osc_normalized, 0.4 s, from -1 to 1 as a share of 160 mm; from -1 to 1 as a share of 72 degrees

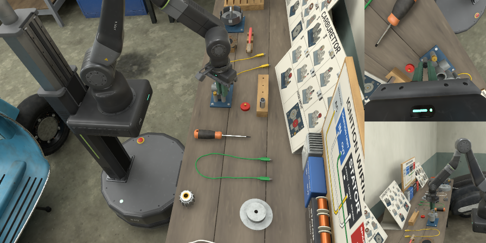R 497 29 908, 0 0 -100, -81 59 0, 11. Base. Camera 635 -717 1732, -25 57 -78, 97 18 -18

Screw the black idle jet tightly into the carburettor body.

[-0.002, 0.001, -0.001, -0.001, 0.000, -0.115, 0.52, 0.000, 0.000, 0.000]
